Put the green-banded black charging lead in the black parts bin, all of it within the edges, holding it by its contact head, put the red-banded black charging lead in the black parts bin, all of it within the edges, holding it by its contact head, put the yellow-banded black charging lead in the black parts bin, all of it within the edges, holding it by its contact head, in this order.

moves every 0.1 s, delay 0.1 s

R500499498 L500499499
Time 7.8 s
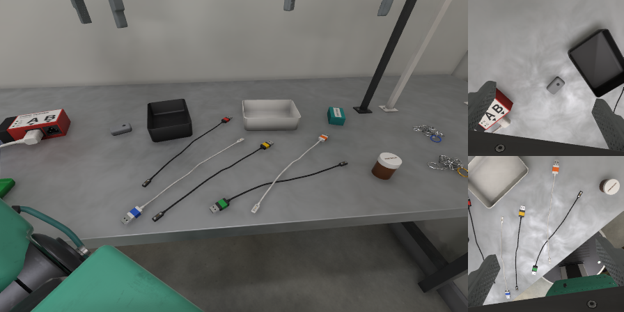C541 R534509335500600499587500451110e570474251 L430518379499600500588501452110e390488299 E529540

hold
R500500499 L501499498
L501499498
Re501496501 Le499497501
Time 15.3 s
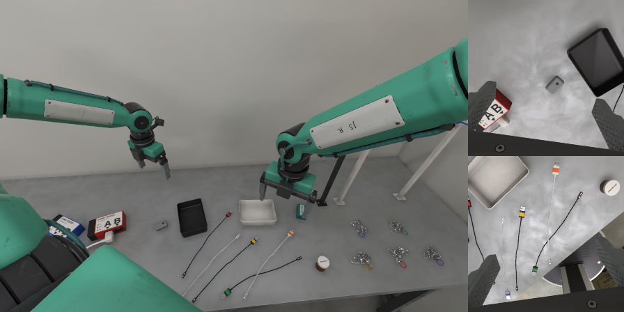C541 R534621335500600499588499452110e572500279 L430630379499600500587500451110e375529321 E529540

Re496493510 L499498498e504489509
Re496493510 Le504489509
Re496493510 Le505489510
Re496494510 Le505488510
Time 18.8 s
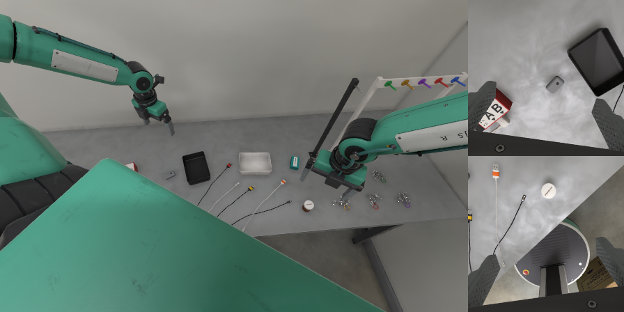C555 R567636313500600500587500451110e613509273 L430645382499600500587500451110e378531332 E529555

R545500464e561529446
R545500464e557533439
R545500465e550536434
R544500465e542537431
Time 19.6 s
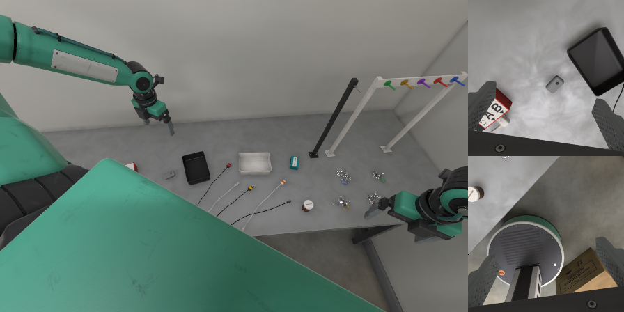C555 R604637285499600500587501451110e654536221 L430645382499600500587500451110e378531332 E529555

R509499492e503510485
R503500497e501503496
Re500502501
hold
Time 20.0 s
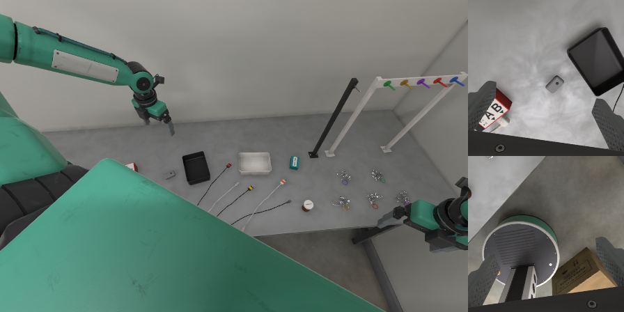C555 R609637281500600500587501451110e656541211 L430645382499600500587500451110e378531332 E529555

hold
hold
hold
R500499499
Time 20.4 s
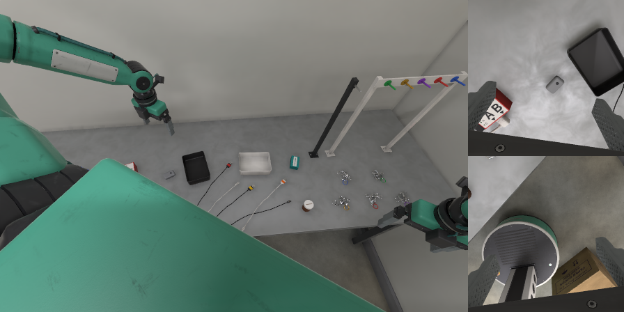C555 R609637281500600500587500451110e656541211 L430645382499600500587500451110e378531332 E529555

R500499498
hold
R500499498
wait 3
L497500497500499501500
L493502494499497501500
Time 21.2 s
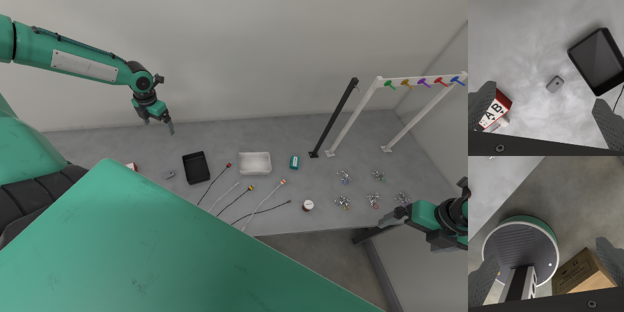C555 R609636281500600500587500451110e656541211 L430645382499600500587501451110e378531332 E529555

L489505489499496501500e492507494
L485508485498495501500e488512491
L482510481497494501500e486515489
L481514477497492502500e485516487
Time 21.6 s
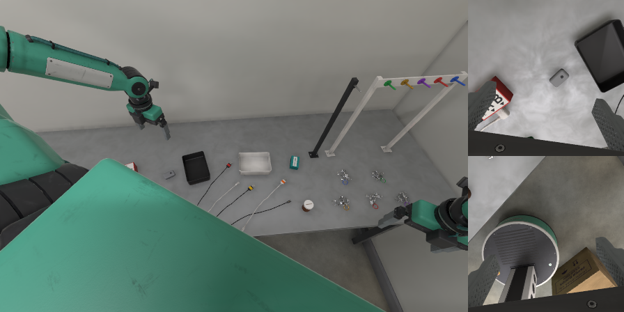C555 R609637281500600500587500451110e656541211 L424648378498600497590501457110e374534329 E529555

L484518472496491502500e484522486
L487522467495492502500e483528484
L492525463494492501500e483534482
L499529459493492501500e485542483
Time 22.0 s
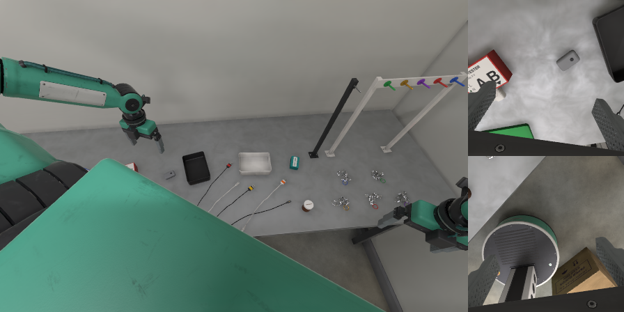C555 R609637281500600500587500451110e656541211 L418657366496599490595501469110e367543323 E529555

L508530457493493501500
L518532454493494500500e492553483
L528532455493495499500e497555487
L539529457494498499500e505559492
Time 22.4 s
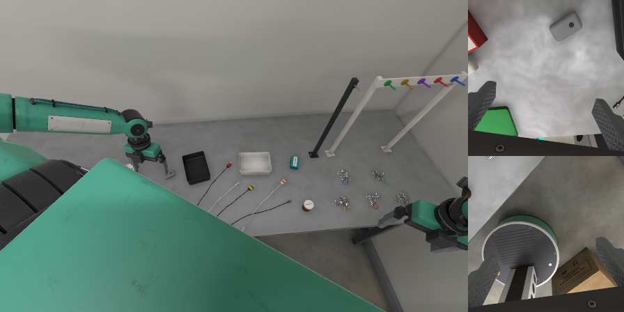C555 R609636281500600500587500451110e656541211 L423671347497598479598498479110e362561316 E529555

L547527458495500499500e512559497
L555523459495502499500e519557503
L560517462497504499500e526555507
L563511465499505499500e531551510
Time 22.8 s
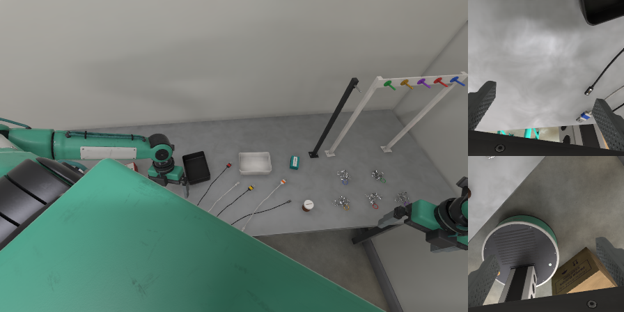C555 R609637281500600500587500451110e656542211 L444683330498596472598496479110e366586314 E529555

L564506467500506498500e536547514
L563500471502508498500e541541518
L561495473504509498500e544535520
L557491477506509498500e546529521
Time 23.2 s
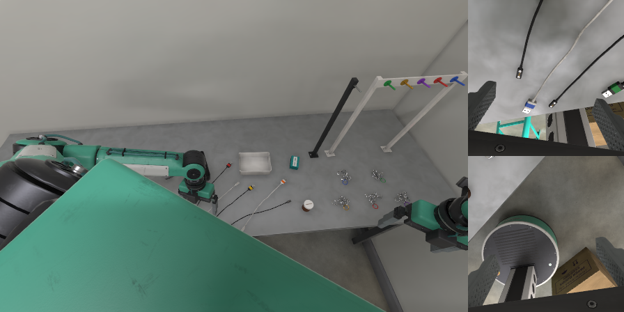C555 R609637281500600500587500451110e656542211 L471685317497597474595494469110e381606320 E529555

L552489479507509498500e546523521
L546488482507508498500e546517521
L541486484508508498500e544512520
L534487487508507498500e540508517
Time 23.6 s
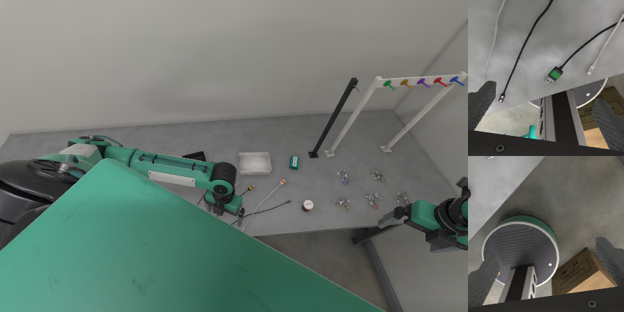C555 R609637281500600500587500451110e656541211 L493680309497599485590496456110e401616329 E529555

L528487488507506498500e535505515
L523488490506505498500e531502514
L518490493506505498500e526500511
L513492495505504498500e520499508
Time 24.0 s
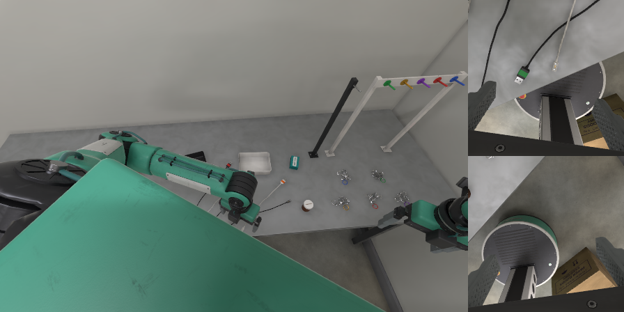C555 R609637281500600500587500451110e656541211 L505675305499600496586499448110e416619336 E529555

L508494496503502499500e514499506
L504497497
hold
hold
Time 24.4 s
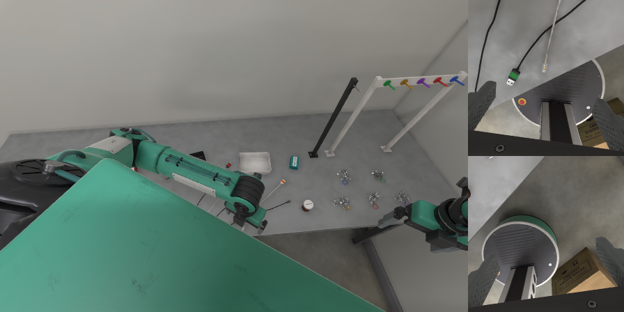C555 R608637281500600500587500451110e656541211 L508673303500600500584500446110e423619338 E529555

hold
hold
hold
L498499499
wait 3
L499513500501501499460
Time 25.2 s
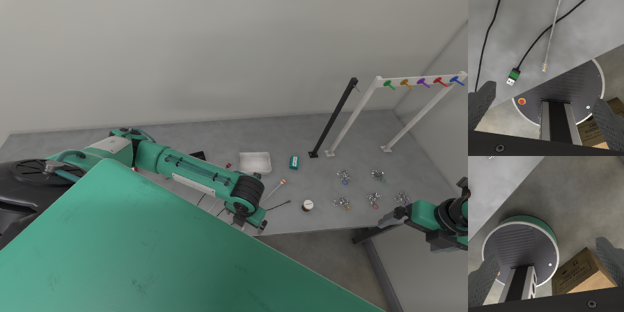C555 R609637281500600500587500451110e656541211 L508673303500600499584500446110e422619338 E529555

L499527500501501499460
L499537499501500500460
L499539499501500500460
L499533499500500499460e500506494
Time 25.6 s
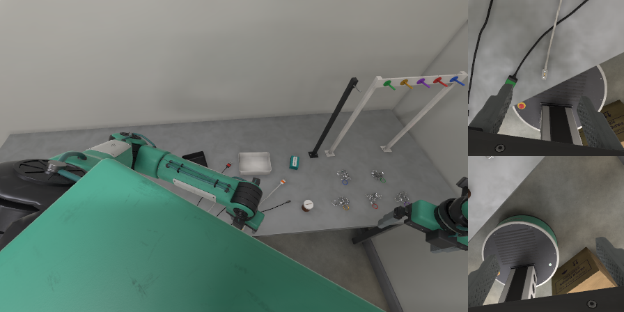C555 R609637281500600500587500451110e656541211 L508684303500600500584500445066e422621335 E529555

L499523500500500499477
L499512500
hold
hold
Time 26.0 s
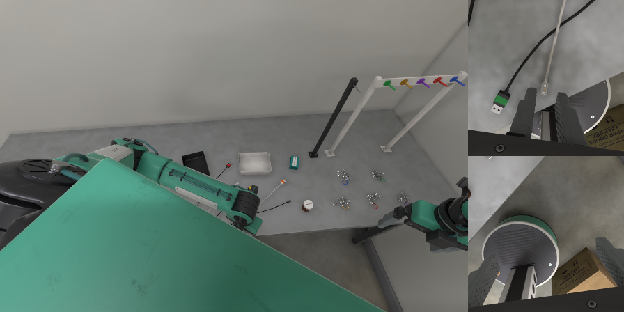C555 R609637281500600500587500451110e656541211 L508694303500600500584500445022e422624333 E529555

hold
L499500500
L499503500500500501500
L499505500
L499505500
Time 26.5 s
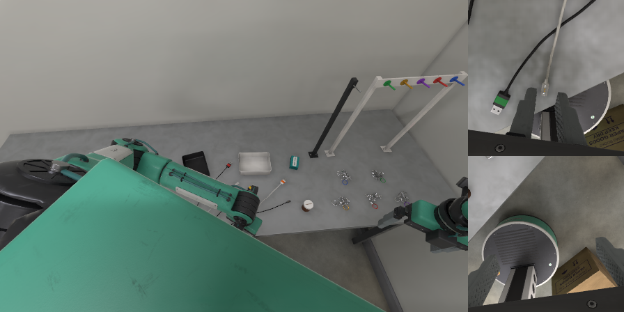C555 R609637281500600500587500451110e656541211 L508695304500600501584500445022e422624333 E529555

L499505501
L499505501
L499505501
L499505500
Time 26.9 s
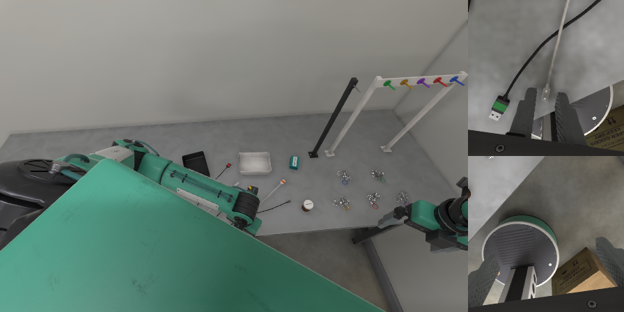C555 R609637281500600500587500451110e656541211 L508698304499600500584501445022e422625332 E529555

L499505499500499500500
L499505499
L500505500
L499499500
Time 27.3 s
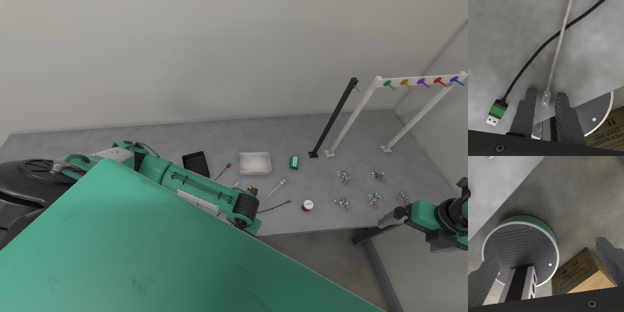C555 R609637281500600500587500451110e656541211 L508700304499600500584501446022e422625332 E529555

hold
hold
hold
hold
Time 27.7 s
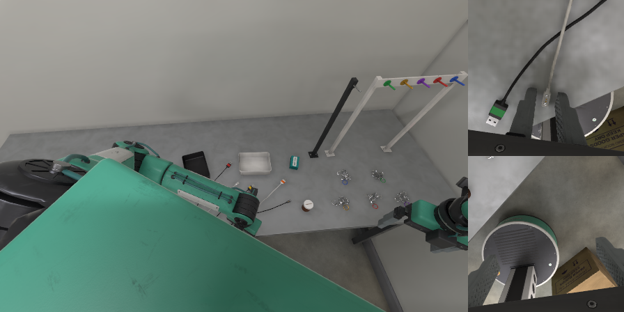C555 R609637281500600500587500451110e656541211 L508700304499600500584501446022e422625332 E529555

hold
L499500499500500500478
L500500500
hold
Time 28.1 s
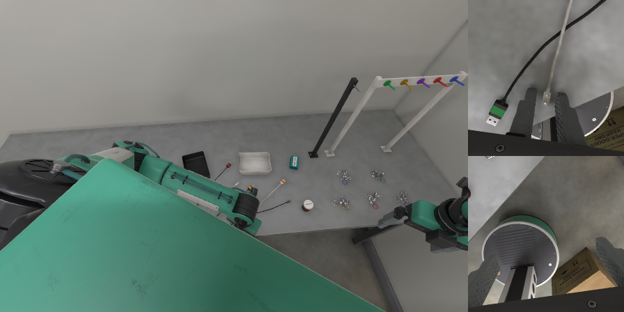C555 R609637281500600500587500451110e656541211 L508700304499600500584501446014e422625332 E529555

hold
hold
L499499499500500499500
hold
hold
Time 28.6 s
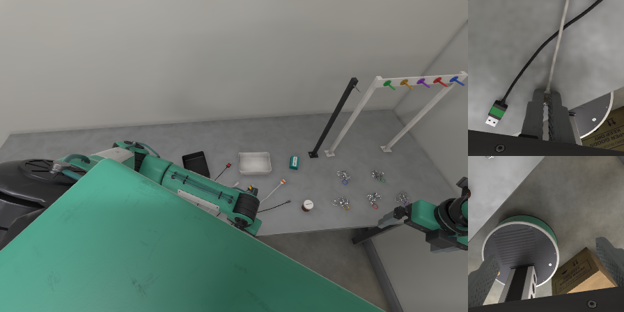C555 R609637281500600500587500451110e656541211 L508700304500600500584500446007e422625332 E529555

L499500500
hold
L498494501500501500500
L496488503500502500500
L491485509500506500500
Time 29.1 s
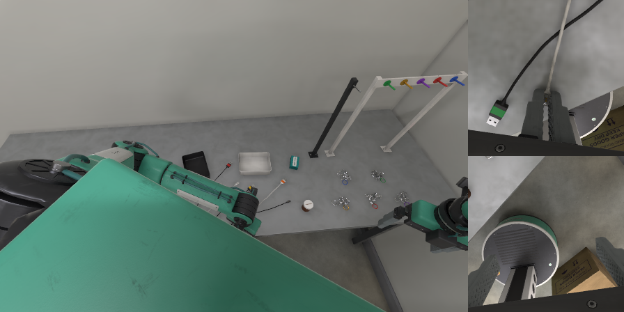C555 R609637281500600500587500451110e656541211 L508699304500600500584500445007e422625332 E529555

L485486516500510500500
L480492521500512500500
L479499523500513500500
L483506519500511500500
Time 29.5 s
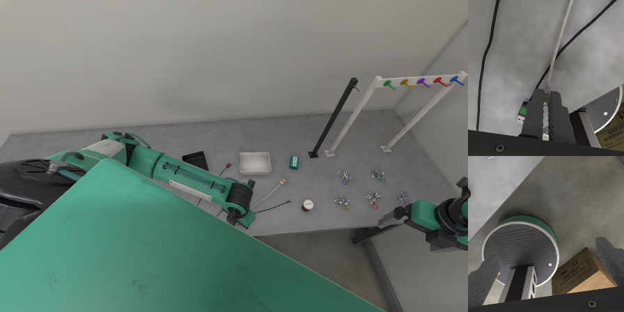C555 R609637281500600500587500451110e656541211 L502694311500600500576500435007e416618336 E529555

L488511513500507500500
L493511507500504500500
L496510503
L498506501500501500500
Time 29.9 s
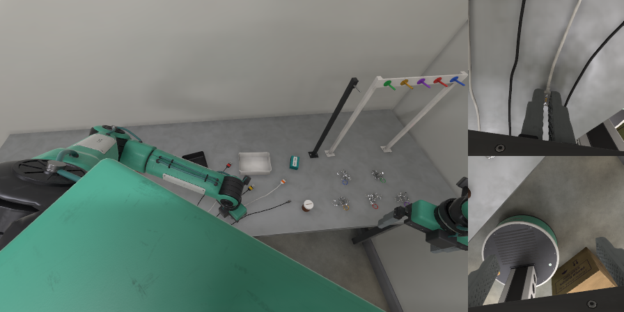C555 R609637281500600500587500451110e656541211 L497698317500600500568500426007e411614337 E529555

hold
hold
L499499499501500500511
hold
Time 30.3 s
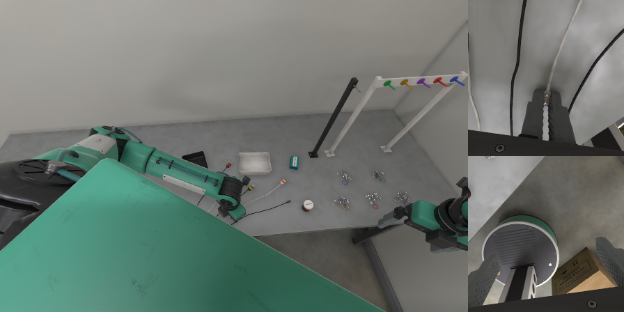C555 R609637281500600500587500451110e656541211 L497700317500600500567500426007e411615337 E529555

L500499499500500499500
hold
hold
hold
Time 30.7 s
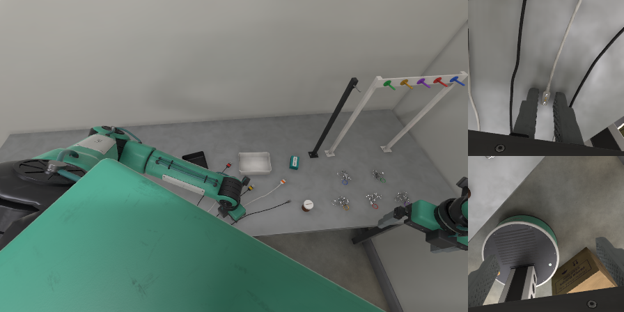C555 R609637281500600500587500451110e656541211 L497699317500600500567500426018e411615336 E529555

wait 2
L499487499e501494505
L499472500500500501504e499489509
L501458501500502501500e499485511
L506452501500504500500e503484513
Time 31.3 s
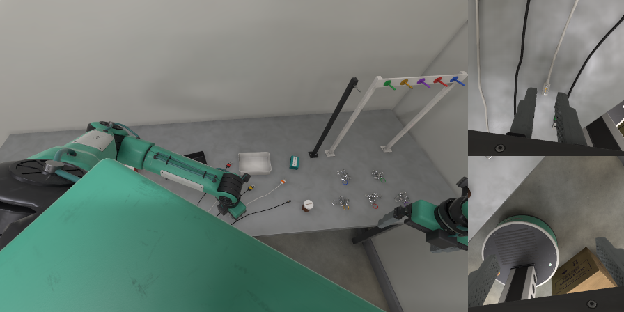C555 R609637281500600500587500451110e656541211 L497691317500600500567500426022e411612338 E529555

L522459505500506500500
L539473508500507500500
L550487511500507500500
L554495512500508500500
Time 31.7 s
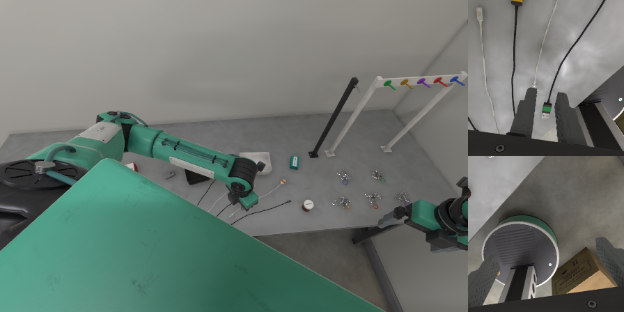C555 R609637281500600500587500451110e656541211 L509676320500600500560500420022e418608344 E529555

L555499512500508500500
L555499512500507500500
L554499512501507500500e554500504
L553501513501507499500e552497502
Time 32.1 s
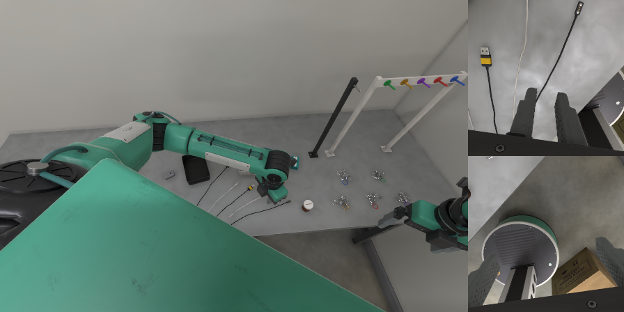C555 R608637281500600500587500451110e656541211 L532676326499600500551500414022e440611347 E529555

L550511512500507499500
L544523510500507499500
L528532506501505499500
L513537503501503499500
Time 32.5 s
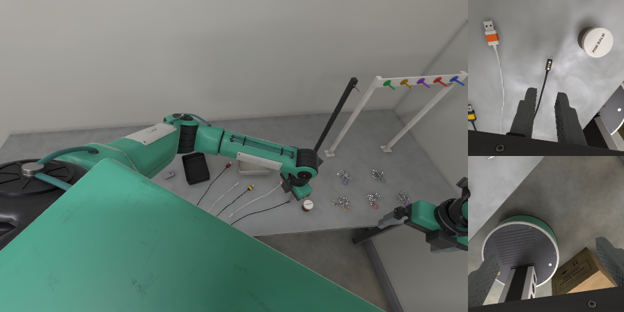C555 R608637281500600500587500451110e655541211 L553683331499600500541500409022e461612346 E529555

L503532501
L499523500
L498511500
hold
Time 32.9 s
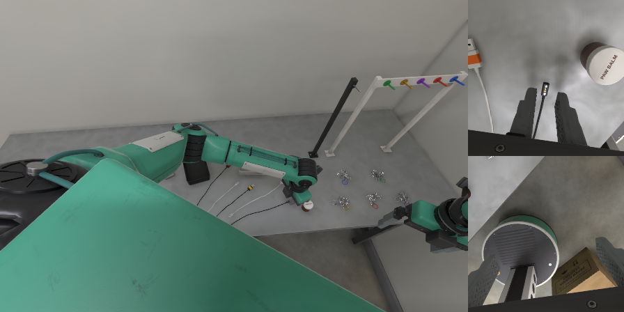C555 R608637281500600500587500451110e655541211 L555695331500600500540500408022e466617341 E529555

L499500499500501500500
hold
L498499500
hold
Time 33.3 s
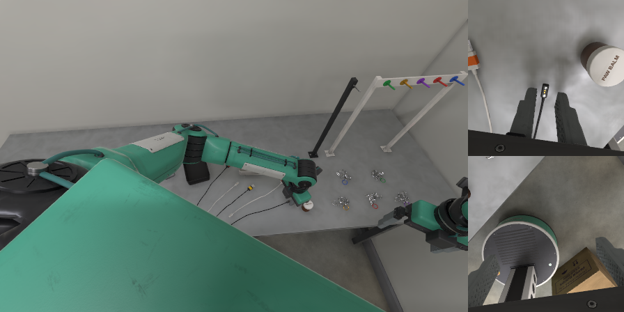C555 R608637281500600500587500451110e655541211 L555696331500600500539500408022e466617341 E529555

hold
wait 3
L499500500
L499502500
L500504500500500499500
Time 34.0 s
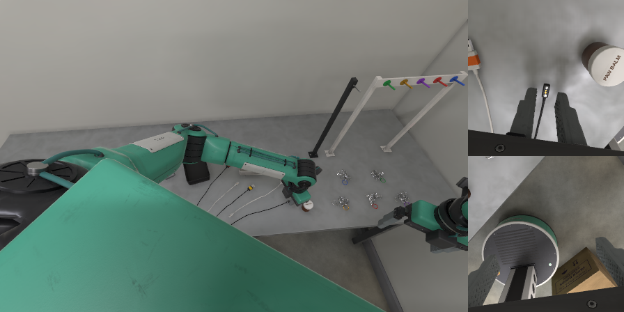C555 R608637281500600500587500451110e655541211 L555696331500600500539500408022e466617341 E529555

L500504500
L500504501
L499504500
L499505500
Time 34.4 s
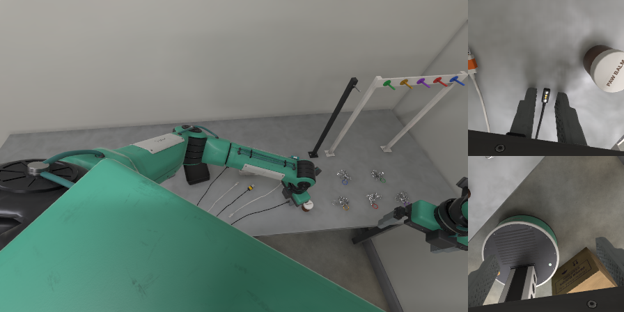C555 R608637281500600500587500451110e655541211 L555698332500600500539500408022e466618340 E529555

L499505500
L499505500
L499504500
L499499500
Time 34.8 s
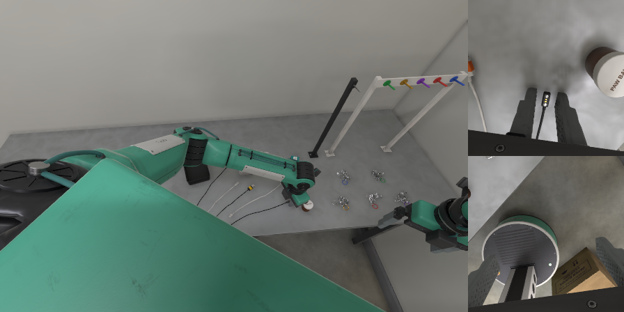C555 R608637281500600500587500451110e656541211 L556700332500600500539500408022e467619340 E529555

hold
L499499500
hold
hold
hold
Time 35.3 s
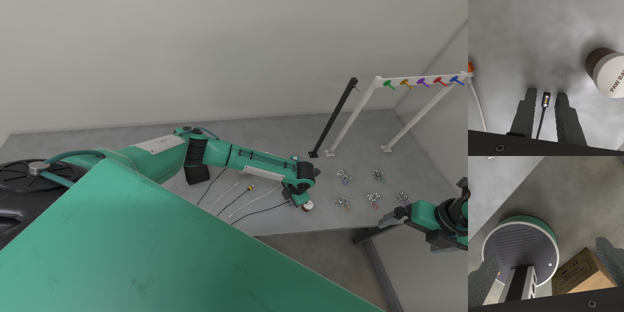C555 R608637281500600500587500451110e655541211 L555700332500600500539500408022e466619339 E529555

L498499500500500500478
hold
hold
L499499499
hold
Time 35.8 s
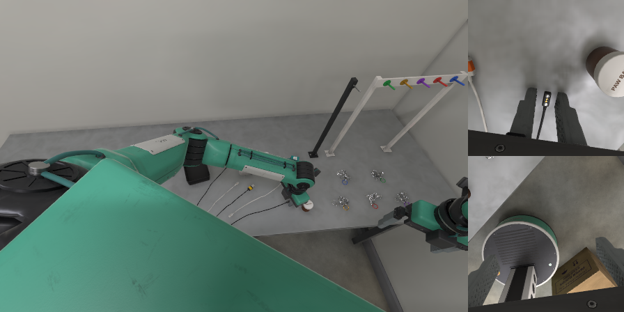C555 R608637281500600500587500451110e655541211 L555700332500600500539500408022e466619339 E529555

hold
hold
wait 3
L486486494
L473471489
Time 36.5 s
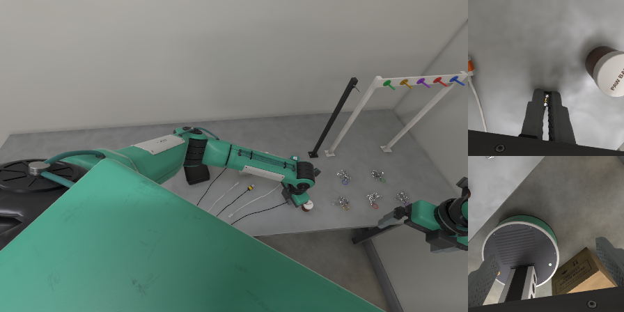C555 R608637281500600500587500451110e655541211 L555700332500600500539500408007e466619339 E529555

L462459485
L456453483
L456450482e462482515
L458448482e466480514
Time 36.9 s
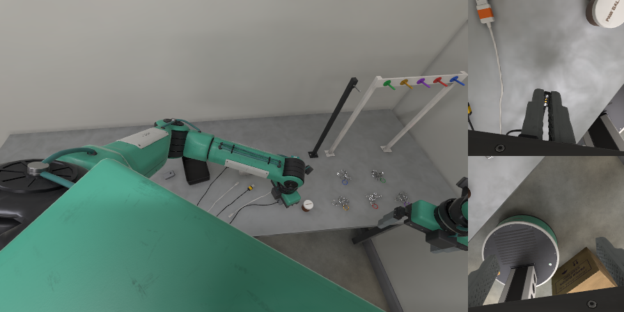C555 R608637281500600500587500451110e656541211 L541684326501600501539500408007e451615345 E529555

L459446483499499501500e468480512
L460444484499496501500e470480510
L462443484499483501500e473484506
L462443484499469501500e476488502
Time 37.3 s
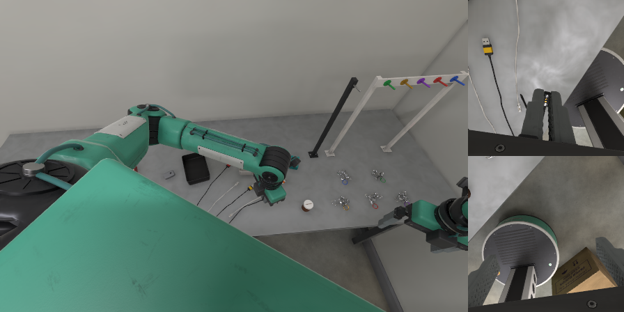C555 R608637281500600500587501451110e656541211 L524661319501600500541500409007e436606350 E529555

L462442485499461501500e478489502
L462443489500458501500e479476508
L458450500500458501500e467462510
L454459514499458501500e450454504
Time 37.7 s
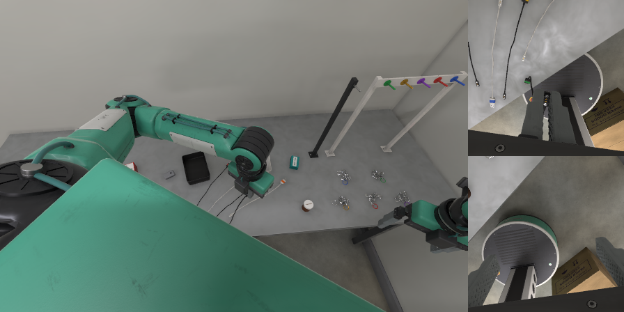C555 R608637281500600500587500451110e656541211 L508637313501600501582500442007e426599352 E529555

L452473531499458501500e433459492
L452485544499459501500e429466479
L454492549499460500500e433469471
L457494549500461500500
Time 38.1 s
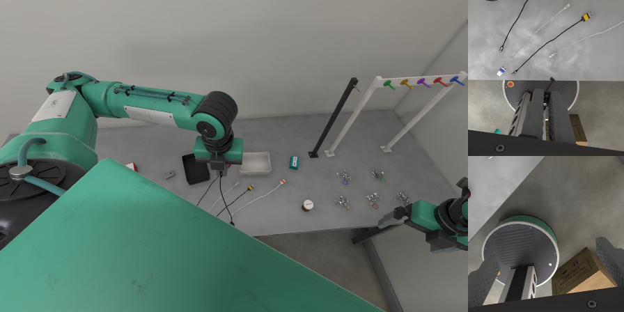C555 R609637281500600500587500451110e656541211 L489624324500600500600500500007e400582349 E529555

L459495547501462501500
L461496545501464501500
L464496542500466500500
L464496541500467500500
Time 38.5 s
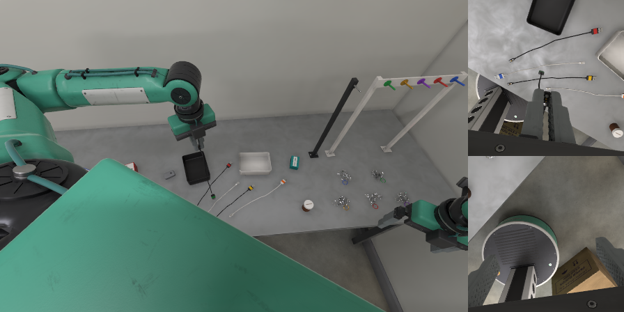C555 R609637281500600500587500451110e656541211 L471623345500600500584500554007e379571336 E529555

L464495540501467500500
L465496539501468501500
L466496538500469501500
L468496537500470500500
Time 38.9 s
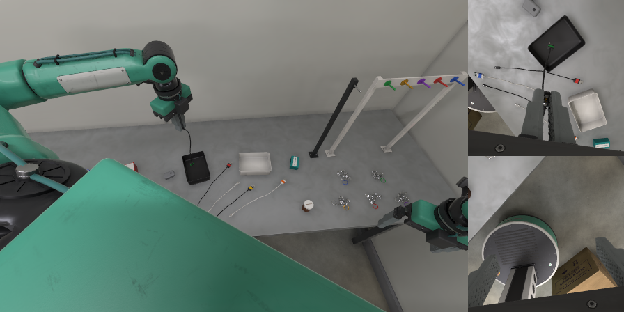C555 R609637281500600500587500451110e656541211 L456621363500600500548500588007e370564327 E529555

L470496535501472500500
L474496529501477501500
L484497516501486501500
hold
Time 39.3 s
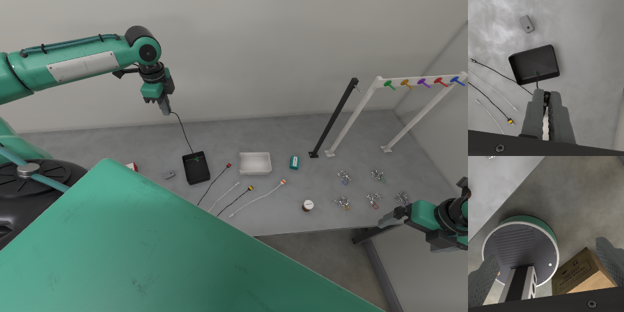C555 R609637281500600500587500451110e656541211 L443620378500600500509500600007e367561324 E529555

L500499499
hold
hold
hold
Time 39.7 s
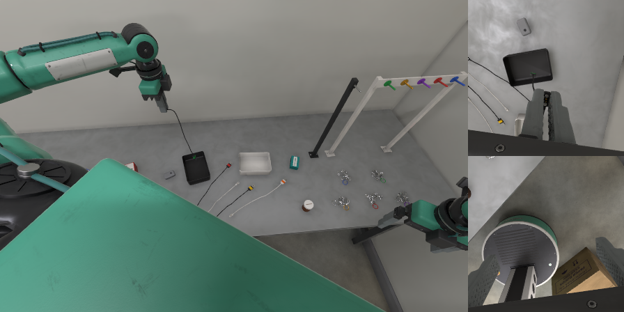C555 R609637281500600500587500451110e656541211 L441619380499600500504500600007e367561324 E529555

hold
hold
hold
hold
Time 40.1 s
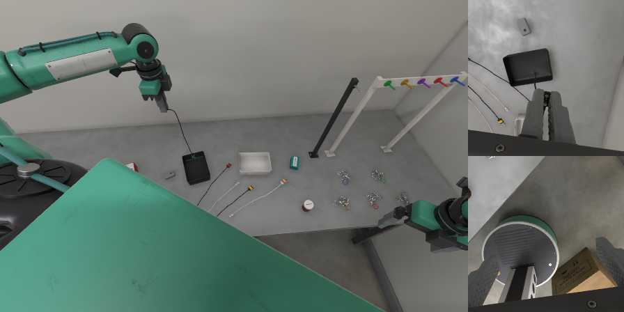C555 R609637281500600500587500451110e656541211 L441619380499600500504500600007e367561324 E529555

hold
hold
hold
hold
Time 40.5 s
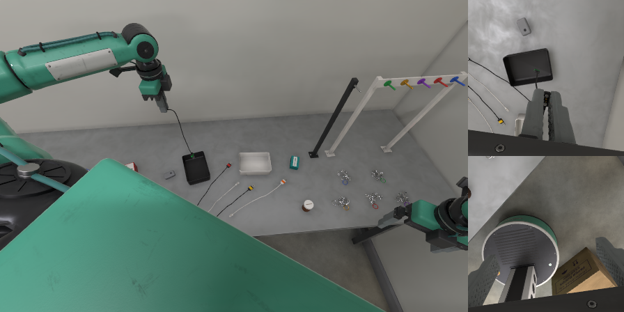C555 R609637281500600500587500451110e656541211 L441619380499600500504500600007e367561324 E529555

hold
hold
hold
hold
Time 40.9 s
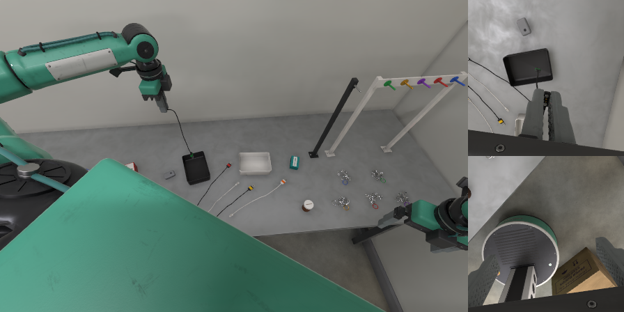C555 R609637281500600500587500451110e656541211 L442619380499600500504500600007e367561324 E529555

hold
hold
hold
hold
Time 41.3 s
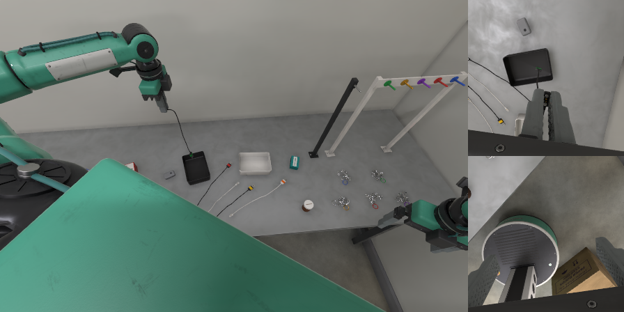C555 R609637281500600500587500451110e656541211 L442619380499600500504500600007e367561324 E529555

hold
hold
hold
hold
